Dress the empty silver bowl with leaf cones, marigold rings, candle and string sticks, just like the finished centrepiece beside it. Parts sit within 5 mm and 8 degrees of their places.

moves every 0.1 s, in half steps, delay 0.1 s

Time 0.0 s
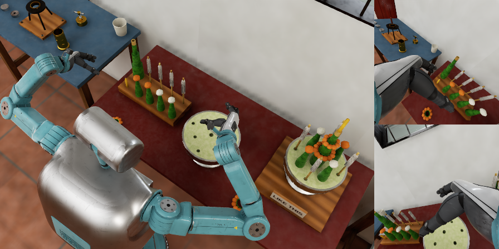C559 R530775428449553568580500559096t515488623i521606624m504606625e560803337 L408790496580560508531470410096t515512623i521394624m504394625e330807454

hold
R500496500 L500496500
R498488499e498486496 L498488499e500490500
R498478499e495474490 L498478499e500480497
R498466496e493462486 L498468499e497468495
R500458497e492456488 L498458499501500498500e494454492
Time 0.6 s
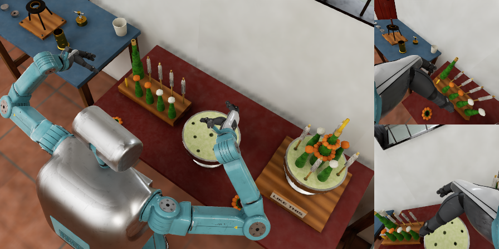C559 R530769428449553568580500559096t515488623i521606624m504606625e560798336 L408785496580559508531470410096t515512623i521394624m504394625e329803454

R500452500e492450491 L498450499e491444492
R498442499501500498500e494446498 L500442497e491434492
R498448499e494452498 L501448498e492438493
R500454500e493456496 L500456500e492446493
R502462501e492460493 L500462500e494454492
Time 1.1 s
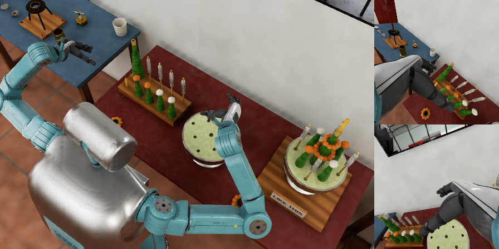C559 R530756428450553568580499560096t515488623i521606624m504606625e558785335 L408772496580559508531470410096t515512623i521394624m504394625e327788452

R500460500e492458493 L500458500e494450492
R500456500e492456493 L500456500e494446492
R500454500e492452493 L500454500e492442491
R500454500e492452493 L500454500e492442491
R500456500e494452495 L500454500e492442491
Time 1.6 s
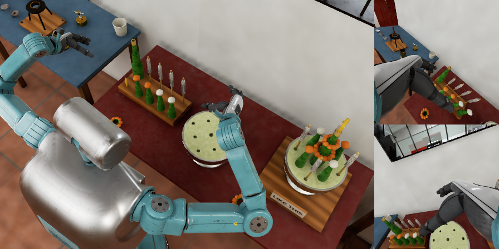C559 R529746428450553568580499560096t515488623i521606624m504606625e556774333 L408761496580559508531470410096t515512623i521394624m504394625e325773449

R500462500e494458495 L500460500e494450492
R502464501e494460495 L500464500e495454493
R502460501e494458495 L500462503e495450493
R500456500e494454495 L500458503e494444492
R500456500e494454495 L500456500e494444492
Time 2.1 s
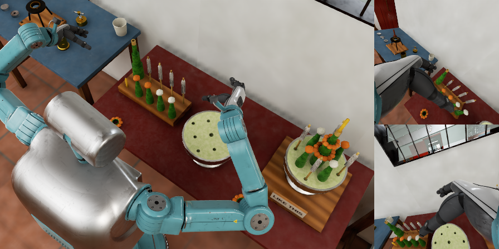C559 R530734428450553568580499560096t515488623i521606624m504606625e554762332 L408750496580559508531470410096t515512623i521394624m504394625e323760447

R500456500e495454496 L500456500e494442492
R502462501e495460496 L500460500e495448493
R502464501e494460498 L500462500e495450493
R499462502e495458496 L502460501500500500500e495446493
R500460500499500502500e495456496 L502460501e495444493
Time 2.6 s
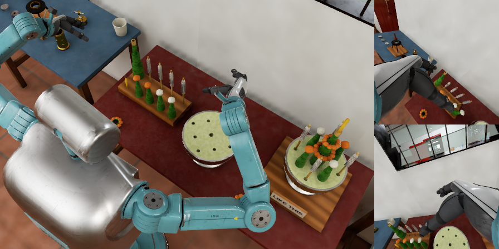C559 R530724428450553568580500560096t515488623i521606624m504606625e553751331 L408739496580559508531470410096t515512623i521394624m504394625e322746445

R502462501e495456496 L500462500e497450495
R502466501e495460493 L500466500e500462497
R500476500e497466492 L500476503e503474500
R500486500e498480493 L500486503e503486500
R502496501e500492497 L500496500e503494500
